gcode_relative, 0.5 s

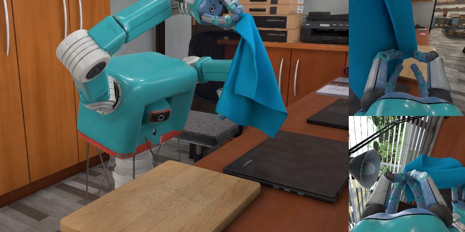R 555 -289 379, 96 -21 -18, -4 53 -85, 0, tips 0 -6 120, 7 0 122, 0 6 120, -9 0 122. L 553 -294 160, 27 -96 -4, -68 -22 70, 29, tips 0 22 123, 21 0 123, 0 -21 123, -21 0 123. Camera 952 -1126 399, -54 80 -27, 83 56 0

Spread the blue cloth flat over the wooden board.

T2 G91 G1 X0.0 Y0.0 Z0.0 A0.0 B0.0 C0.0 S30.0
